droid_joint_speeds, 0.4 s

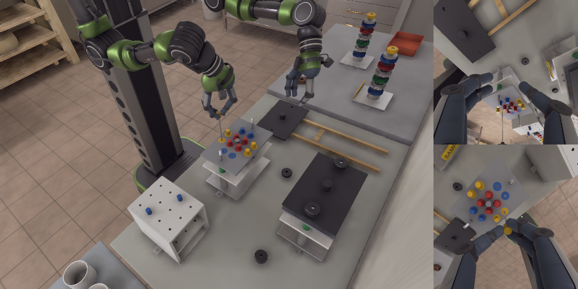R joints -6 6 105 27 -85 136, 528 -127 279, -3 -3 -100, -58 -81 5, 2, tips 0 -10 144, 12 9 146, -12 8 146. L joints -5 27 69 32 -65 148, 667 85 254, -9 -20 -98, 81 -58 4, 43, tips 0 31 145, 12 -29 147, -12 -29 146. Torso joints 825. Base. Camera 952 -577 800, -49 48 -73, 77 64 -9

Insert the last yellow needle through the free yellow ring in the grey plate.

[-0.04, -0.08, -0.14, -0.05, 0.23, -0.09, 1.00, 0.000, 0.000, 0.000, 0.000, 0.000, 0.000, 0.000, 0.000, 0.000, 0.00, 0.00, 0.00, 0.00, 0.00, 0.00, 0.65, 0.000, 0.000, 0.000, 0.000, 0.000, 0.000, 0.000, 0.000, 0.000, 0.000, 0.000, 0.000, 0.000]
